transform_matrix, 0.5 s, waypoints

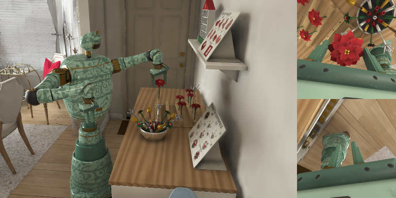R 393 -241 1046, 0 1 -100, 7 -100 -1, 25. L 483 302 1193, 0 22 -98, -28 -94 -21, 84. Base. Camera 1546 -982 1691, -63 69 -35, 73 68 2
right matrix: 0.997 0.072 0.001 0.393 0.072 -0.997 0.007 -0.241 0.002 -0.007 -1.000 1.046; gripper: 0.025
left matrix: 0.960 -0.279 -0.004 0.483 -0.272 -0.937 0.217 0.302 -0.065 -0.207 -0.976 1.193; gripper: 0.084
base: 0.000 0.000 0.000

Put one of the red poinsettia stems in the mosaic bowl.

right matrix: 0.997 0.074 0.001 0.393 0.074 -0.997 0.007 -0.241 0.001 -0.007 -1.000 1.046
left matrix: 0.914 -0.406 -0.008 0.574 -0.387 -0.876 0.289 0.132 -0.124 -0.261 -0.957 1.132; gripper: 0.080
